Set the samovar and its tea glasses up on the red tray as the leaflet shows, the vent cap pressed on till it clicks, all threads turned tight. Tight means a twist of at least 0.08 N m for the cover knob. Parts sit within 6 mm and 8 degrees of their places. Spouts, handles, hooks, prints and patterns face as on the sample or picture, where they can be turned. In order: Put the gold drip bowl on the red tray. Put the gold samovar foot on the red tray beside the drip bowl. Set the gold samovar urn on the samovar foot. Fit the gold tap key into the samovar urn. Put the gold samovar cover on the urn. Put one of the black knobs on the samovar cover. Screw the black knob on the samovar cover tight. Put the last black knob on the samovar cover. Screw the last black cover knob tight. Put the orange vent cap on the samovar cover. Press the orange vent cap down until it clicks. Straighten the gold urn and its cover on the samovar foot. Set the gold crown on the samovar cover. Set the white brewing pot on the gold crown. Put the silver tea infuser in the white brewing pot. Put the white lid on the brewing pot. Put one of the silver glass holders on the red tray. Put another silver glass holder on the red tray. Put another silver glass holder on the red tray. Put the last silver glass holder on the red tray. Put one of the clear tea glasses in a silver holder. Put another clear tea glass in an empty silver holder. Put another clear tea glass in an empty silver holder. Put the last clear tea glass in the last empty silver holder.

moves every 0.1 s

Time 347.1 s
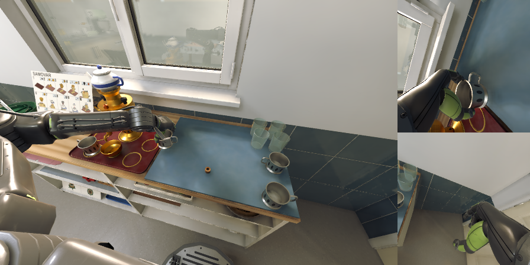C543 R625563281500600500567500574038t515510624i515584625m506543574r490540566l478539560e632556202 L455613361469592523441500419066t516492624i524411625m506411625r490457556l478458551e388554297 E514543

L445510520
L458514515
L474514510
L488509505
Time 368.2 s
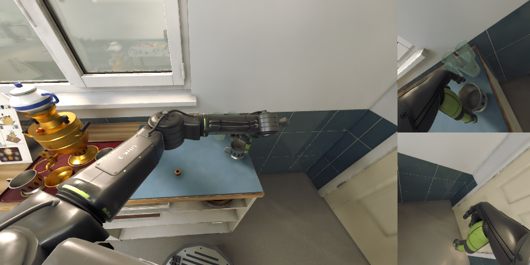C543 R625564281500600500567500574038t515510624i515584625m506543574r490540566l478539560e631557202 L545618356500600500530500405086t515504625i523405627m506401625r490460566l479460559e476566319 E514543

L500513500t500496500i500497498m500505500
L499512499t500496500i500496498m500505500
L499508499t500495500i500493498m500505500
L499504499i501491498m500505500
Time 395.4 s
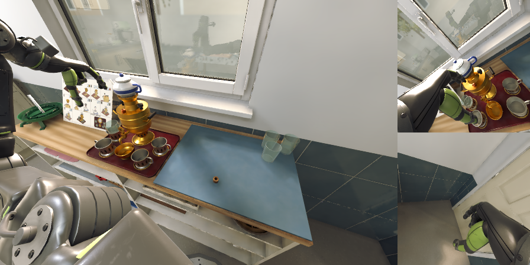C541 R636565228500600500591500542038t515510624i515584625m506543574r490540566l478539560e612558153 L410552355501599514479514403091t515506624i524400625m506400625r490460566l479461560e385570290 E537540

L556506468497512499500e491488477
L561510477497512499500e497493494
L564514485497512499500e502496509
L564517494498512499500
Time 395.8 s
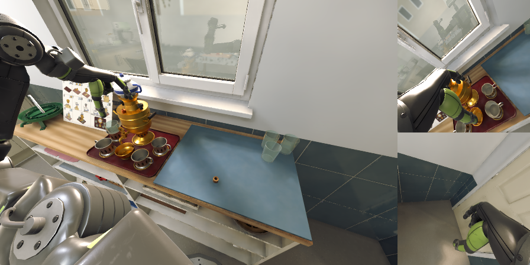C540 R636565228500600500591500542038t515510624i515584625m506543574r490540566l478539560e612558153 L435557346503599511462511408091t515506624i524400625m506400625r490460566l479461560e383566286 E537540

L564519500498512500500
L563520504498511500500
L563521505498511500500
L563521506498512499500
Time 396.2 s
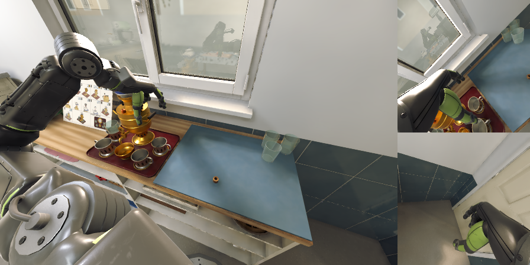C541 R636565228500600500591500542038t515510624i515584625m506543574r490540566l478539560e612558153 L462565347503600508447508415091t515506624i524400625m506400625r490460566l479461560e387561298 E537540

L563521507498512499500
L562521507499511500500
L562521507499511500500
L562520507499512500500
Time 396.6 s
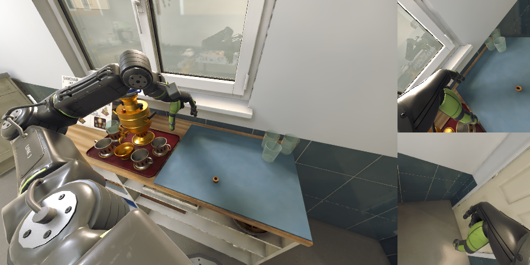C541 R636565228500600500591500542038t515510624i515584625m506543574r490540566l478539560e611558153 L488574350504600505434506426091t515506624i524400625m506400625r490460566l479461560e398556315 E537540

L562520506499512500500
L562521506499511500500e545494536
L562521507499511501500
L561520507500511501500
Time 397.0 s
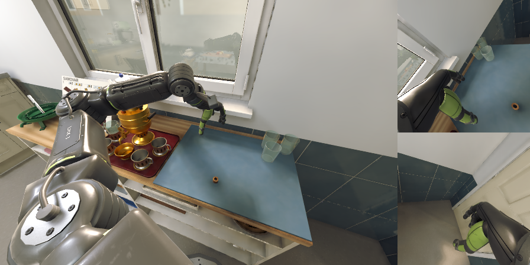C541 R636565228500600500591500542038t515510624i515584625m506543574r490540566l478539560e611558152 L514583353502600502422503438091t515506624i524400625m506400625r490460566l479461560e417554331 E537540

L561521506500511500500
L561521506499511500500
L561521507499512500500
L562521507500512501500e556503512
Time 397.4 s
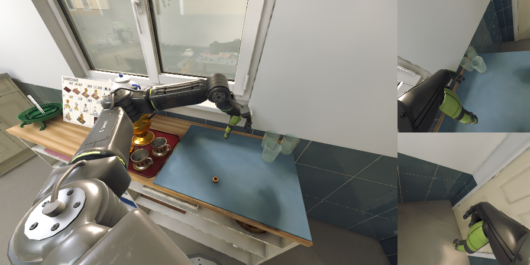C541 R636565228500600500591500542038t515510624i515584625m506543574r490540566l478539560e611558152 L540591356501600500412501452091t515506624i524400625m506400625r490460566l479461560e440556341 E537540

L561520507500511501500e558504508
L561519507500510500500e559508503
L560520506501509500500
L559521506501507500500
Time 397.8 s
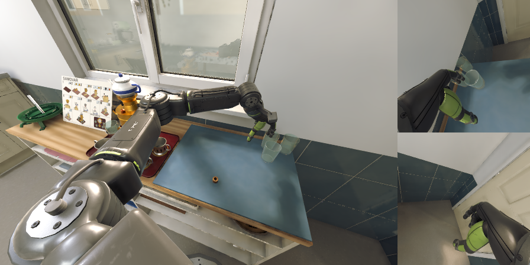C541 R636565228500600500591500542038t515510624i515584625m506543574r490540566l478539560e611558152 L566600358499600500406499466091t515506624i524400625m506400625r490460566l479461560e465559343 E537540

L557519506501505500500
L545520506
L530519505
L514512504
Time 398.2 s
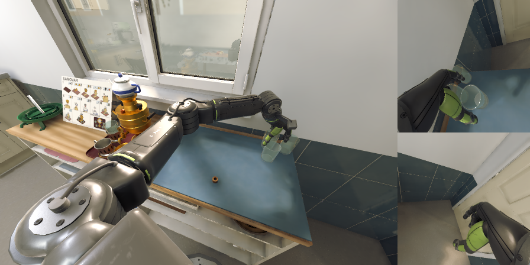C541 R635565227500600500591500542038t515510624i515584625m506543574r490540566l478539560e610558152 L584608360498600499405498469091t515506624i524400625m506400625r490460566l479461560e486563338 E537540

L503503502501500499500
hold
hold
hold
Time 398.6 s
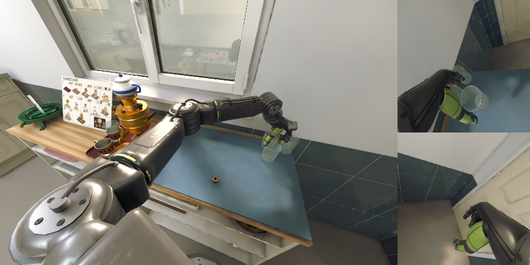C541 R636565228500600500591500542038t515510624i515584625m506543574r490540566l478539560e611558152 L584608361499600500405499469091t515506624i524400625m506400625r490460566l479461560e487564338 E537540

hold
L498499500
L497499500
hold
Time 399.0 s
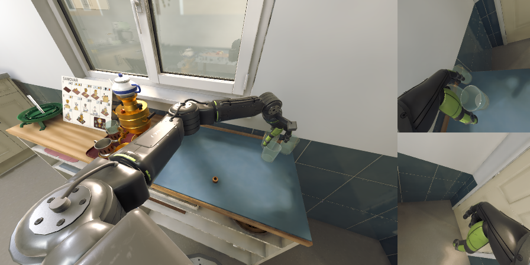C541 R636565228500600500591500542038t515510624i515584625m506543574r490540566l478539560e611558152 L584608361499600500405499469091t515506624i524400625m506400625r490460566l479461560e487564338 E537540

hold
L498499500
hold
L498502500t500494500i500505500m500505500
L498508499500500499500
L498513499t500495500i500505500m500505500
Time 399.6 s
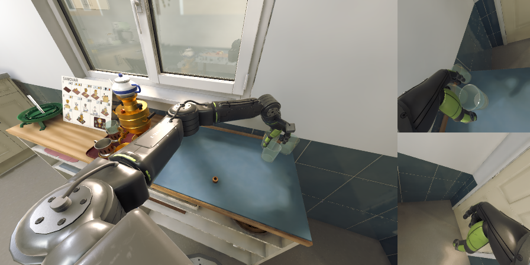C541 R636565228500600500591500542038t515510624i515584625m506543574r490540566l478539560e611558152 L584611360500600500405500469081t516501624i524405625m506405625r490460566l479461560e486565338 E537540

L498515499t499495500i500505500m500505500
L499513500t499494500i500505500m500505500
L499511500i500505500m500505500e501503499
L499507499t500495500i500505500m500505500
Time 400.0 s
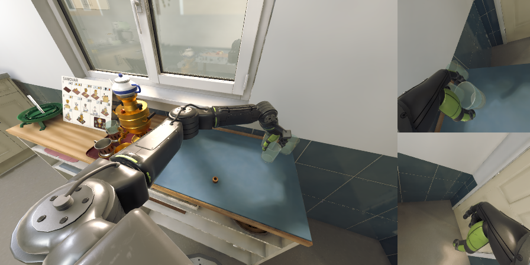C541 R636565228500600500591500542038t515510624i515584625m506543574r490540566l478539560e611558152 L584617360500600500405500469069t515495624i524411625m506411625r490460566l479461560e486568338 E537540

Lt500495500i500505500m500505500
Lt500495500i500505500m500505500
Lt501500500i500501500m500501500
Lt501491500i500504500m500504500r500500499l500500499
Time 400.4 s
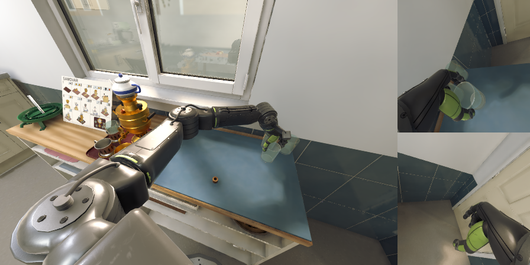C541 R636565228500600500591500542038t515510624i515584625m506543574r490540566l478539560e611558152 L584618360500600500405500469065t515493624i524414625m506414625r490460566l479461560e486568338 E537540

Lt501479499i499509500m500509499r500500497l501500497
Lt501469495i499514499m500514497
Li499514499r500500497l501499497
Lt501470495i499516499m500516497r500500497l501500497
Ll500500498
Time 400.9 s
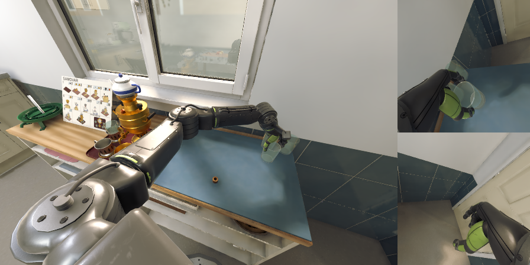C541 R636565228500600500591500542038t515510624i515584625m506543574r490540566l478539560e611558152 L584618360500600500405500469061t515490624i524415625m506414625r491460562l479461556e486568338 E537540

Lr500500497l500500498
hold
Lr499499497l500499498
hold
hold
Lr500499498l500499499
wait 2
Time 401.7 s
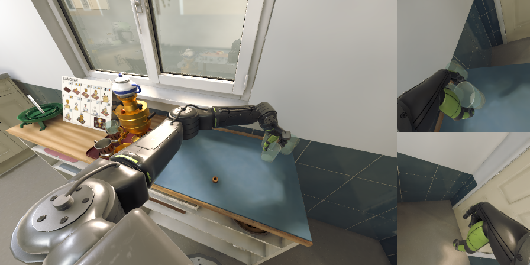C541 R636565228500600500591500542038t515510624i515584625m506543574r490540566l478539560e611558152 L584618360500600500405500469060t515490625i524415626m506414625r490459557l478459552e486568338 E537540

L493492499r500498499l500499499
L484485499499499499500
L468482499499496499500
L454484498500493500500
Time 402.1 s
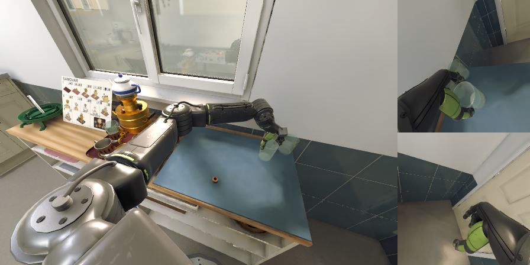C541 R635565227500600500591500542038t515510624i515584625m506543574r490540566l478539560e610558152 L577613360501600500406500467061t515490625i524415626m506414625r490457556l478458551e478566340 E537540

L443484498500489500500
L438484498500485500500e442489507
L436483498499481500500e442488502
Re500500500 L436483497499479501500e446489498
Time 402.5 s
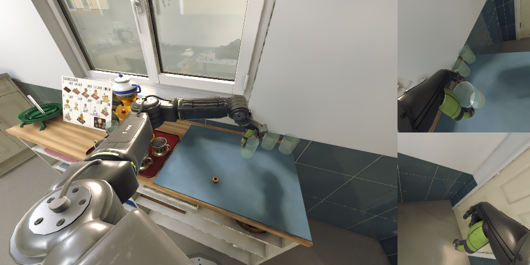C541 R636566227500600500591500542038t515510624i515584625m506543574r490540566l478539560e611558152 L552608358501600500415501447060t515490625i524415626m506414625r490457556l478458551e454563343 E537540

L437483498499479501500e449491494
L436486497499479501500e450492491
L436482498500479500500
L436483498500479501500
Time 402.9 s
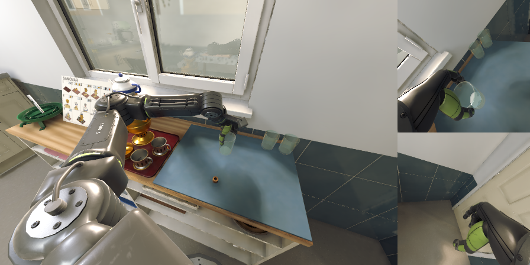C541 R636565228500600500591500542038t515510624i515584625m506543574r490540566l478539560e611558152 L525600357501600500435501424060t515490625i524415626m506414625r490457556l478458551e431558339 E537540

L437483498499479501500t503470494
L437483498499479501500
L436483498500478501500
L436483498500478501500
